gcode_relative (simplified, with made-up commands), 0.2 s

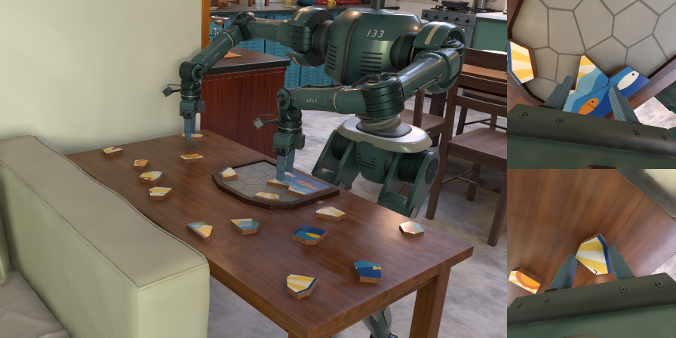R 279 -509 36, 0 0 -100, -79 -61 0, 52. L 321 -50 47, 0 -1 -100, -93 -37 1, 62. Base. Camera 1445 884 605, -68 -64 -35, -70 72 5

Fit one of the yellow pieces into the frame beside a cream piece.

T1 G91 G1 X8.8 Y25.1 Z16.0 A0.0 B-0.1 C8.1 S45.2
T2 G91 G1 X12.7 Y24.3 Z7.1 A0.1 B0.0 C3.3 S85.1
